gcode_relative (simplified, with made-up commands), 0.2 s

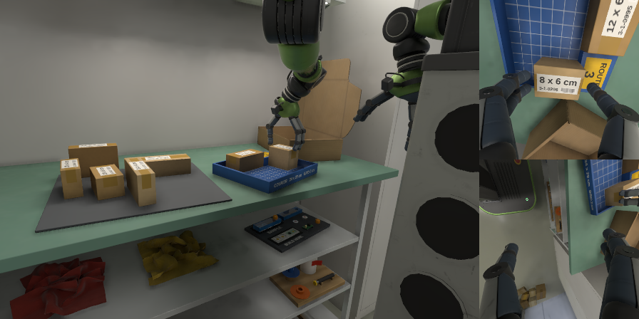R 174 -225 179, 34 0 -94, 94 0 34, 126, tips 0 -75 146, 12 74 147, -12 74 147. L 471 -159 91, 0 0 -100, 96 28 0, 87, tips 0 53 145, 12 -52 147, -12 -52 147. Base. Camera -221 439 277, 82 -51 -27, -52 -85 4

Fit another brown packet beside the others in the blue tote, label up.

T2 G91 G1 X-2.8 Y38.2 Z19.8 A0.0 B-0.1 C5.9 S88.8
